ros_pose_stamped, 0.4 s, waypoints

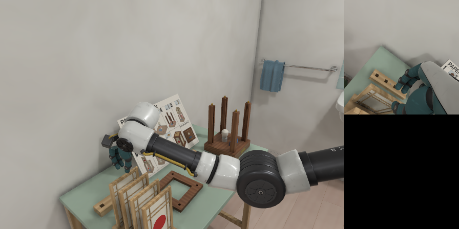R 708 -206 258, 0 0 -100, 94 -35 0, 22, tips 15 28 125, 23 65 125, 6 65 125, -10 40 66, -21 39 60. Base. Camera 335 288 714, 34 -84 -43, -93 -35 -4
pose: {position: {x: 0.7081, y: -0.2056, z: 0.2577}, orientation: {x: 0.822, y: 0.569, z: -0.001, w: 0.001}}
gripper: {position: 0.0219}
thumb: {thumb_x: 0.0153, thumb_y: 0.0282, thumb_z: 0.1246}
index: {index_x: 0.0233, index_y: 0.0647, index_z: 0.1251}
middle: {middle_x: 0.0062, middle_y: 0.0655, middle_z: 0.1250}
ring: {ring_x: -0.0098, ring_y: 0.0404, ring_z: 0.0661}
little: {little_x: -0.0214, little_y: 0.0387, little_z: 0.0597}
base: {forward: 0.0000, left: 0.0000, turn_left: 0.000}

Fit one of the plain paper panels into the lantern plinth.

pose: {position: {x: 0.7101, y: -0.2026, z: 0.2531}, orientation: {x: 0.819, y: 0.574, z: -0.001, w: 0.000}}
gripper: {position: 0.0220}
index: {index_x: 0.0233, index_y: 0.0649, index_z: 0.1252}
middle: {middle_x: 0.0062, middle_y: 0.0653, middle_z: 0.1249}
ring: {ring_x: -0.0097, ring_y: 0.0403, ring_z: 0.0655}
little: {little_x: -0.0212, little_y: 0.0386, little_z: 0.0595}
base: {forward: 0.0001, left: 0.0001, turn_left: -0.001}
